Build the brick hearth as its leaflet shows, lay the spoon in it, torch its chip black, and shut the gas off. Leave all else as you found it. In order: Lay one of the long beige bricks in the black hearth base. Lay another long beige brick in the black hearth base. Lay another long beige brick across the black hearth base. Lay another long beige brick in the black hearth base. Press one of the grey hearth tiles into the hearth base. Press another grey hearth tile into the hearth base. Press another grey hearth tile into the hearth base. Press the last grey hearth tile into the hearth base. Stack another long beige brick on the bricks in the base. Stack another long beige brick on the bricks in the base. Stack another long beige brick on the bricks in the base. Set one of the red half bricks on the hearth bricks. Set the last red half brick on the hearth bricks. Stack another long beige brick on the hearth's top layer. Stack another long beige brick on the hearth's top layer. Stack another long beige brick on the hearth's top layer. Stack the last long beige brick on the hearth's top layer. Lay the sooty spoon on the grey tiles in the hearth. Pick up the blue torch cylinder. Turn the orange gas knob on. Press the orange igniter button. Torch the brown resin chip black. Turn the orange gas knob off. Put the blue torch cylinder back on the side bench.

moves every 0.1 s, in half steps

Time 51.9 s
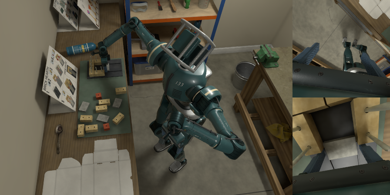C553 R426865594503600500488500599089e486767605 L536779387500600501444499583110e602753369

R500464500
R502430500
R502404500
R502400496
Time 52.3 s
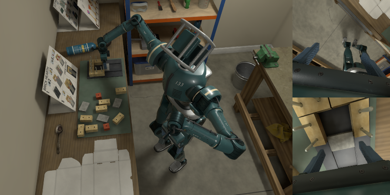C553 R426854594503600500488500599089e490762607 L536779387500600501444499583110e602753369

R505416486500502500500e529482511
R511444465500504500500
R520468442500506500500 L500500500
R528490412500510500500
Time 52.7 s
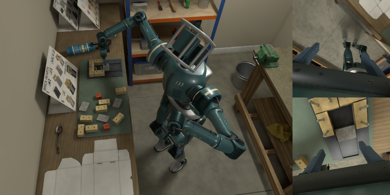C553 R428838587502600500491500600089e495759609 L536779387500600501444499583110e602753369

R534502393500514500500
R537508383498514500500
R539510381498514500500
R539510381500514502500
